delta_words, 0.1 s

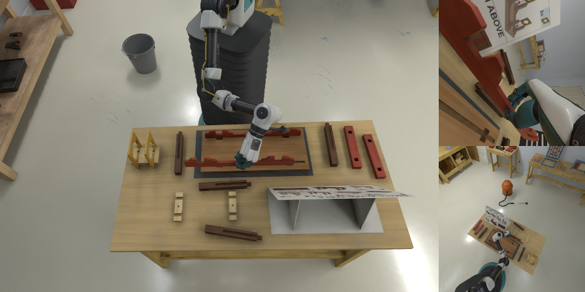R 19 1027 544, -56 83 0, 0 0 -100, 5, tips 15 36 124, 24 55 126, 6 55 125, -10 42 56, -21 39 53. Base. Camera 1156, -5 85 52, 100 6 0

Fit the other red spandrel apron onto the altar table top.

R right 45 down 14 away 33 cw 1 close 5t502519493i497489496m499490495r500500499l501500500 B500500500
